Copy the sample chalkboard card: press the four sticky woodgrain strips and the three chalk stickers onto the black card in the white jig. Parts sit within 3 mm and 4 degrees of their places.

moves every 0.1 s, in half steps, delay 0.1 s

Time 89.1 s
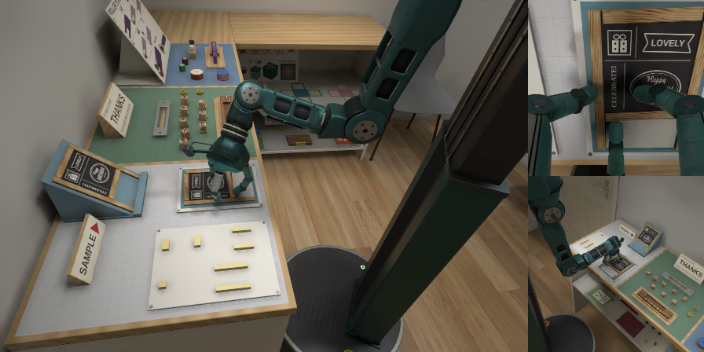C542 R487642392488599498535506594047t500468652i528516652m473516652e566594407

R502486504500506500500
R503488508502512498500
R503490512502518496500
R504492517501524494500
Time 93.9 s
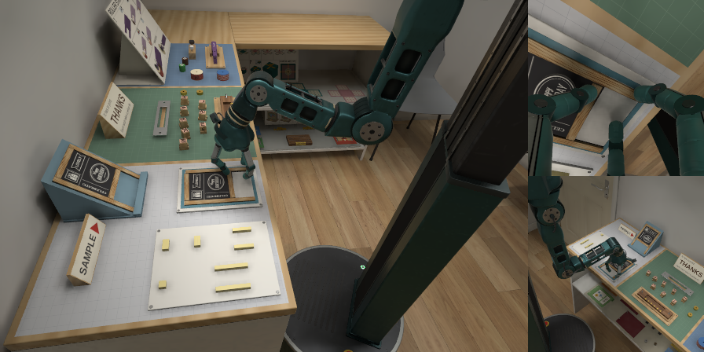C542 R495642413511599502598488517048t500467653i528516652m473516652e571594407

hold
R502502500t500504498
R500500500
R498500500t500505498
R496496500t500504499
R496490500t500499500
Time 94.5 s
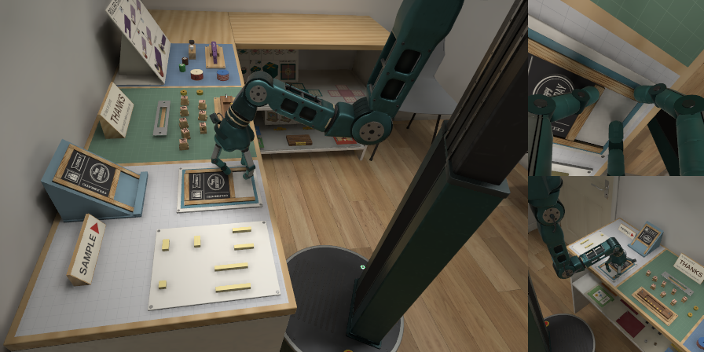C542 R495642413512599502598488517045t500470652i528516652m473516652e570594407

R498486500t500497501
R500488496500496500500
R503492492500492500500
R506496485500486502500
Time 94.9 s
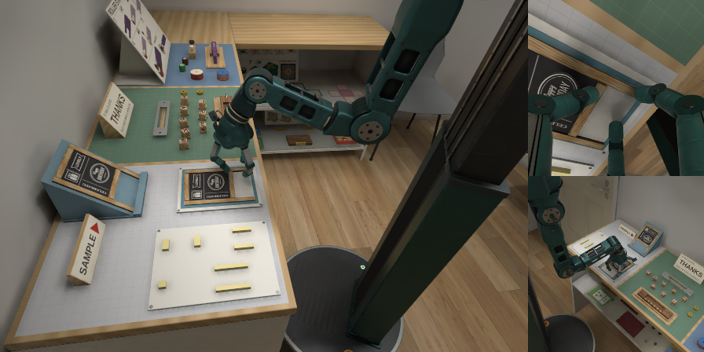C542 R495640413512599502598488518046t500469652i528516652m473516652e570594407

R509498479500480502500
R509500477500476502500
R509502479500478500500
R506504483500482500500
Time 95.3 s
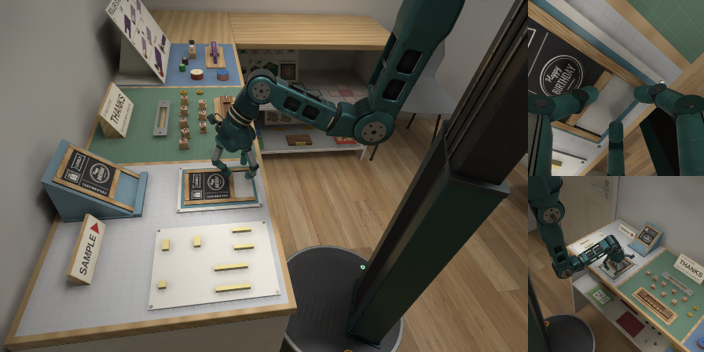C542 R496639409510599504595489530047t500469652i528516652m473516652e572594407

R506504487498486500500
R503504490498490500500
R503502494500494500500
hold
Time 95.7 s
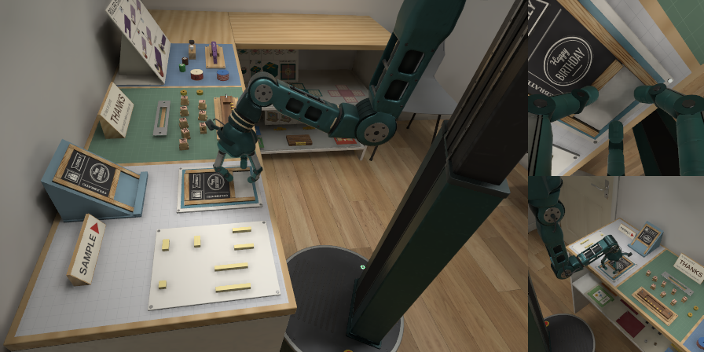C542 R497640406510599504591489540047t500469652i528516652m473516652e572594407

hold
R500502500
hold
hold
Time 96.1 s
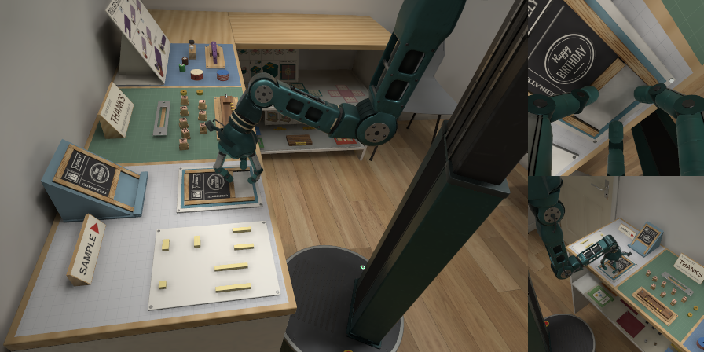C542 R498640406510599505591489541047t500469652i528516652m473516652e573594407

R502502500
R504506500
R504510500
R502512500
